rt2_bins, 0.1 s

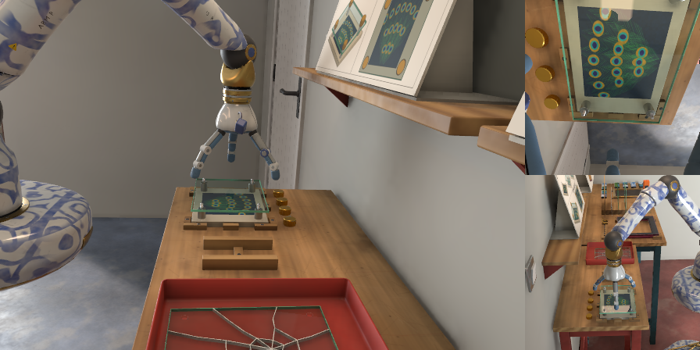R 502 183 78, 0 0 -100, -89 45 0, 142, tips 0 -94 139, 85 49 136, -81 47 140. Base. Camera 462 -717 342, 11 95 -29, 99 -10 6

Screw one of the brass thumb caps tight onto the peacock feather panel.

0 133 128 128 127 127 134 0 128 130 129 124 126 131 130 127 130 128 128 128
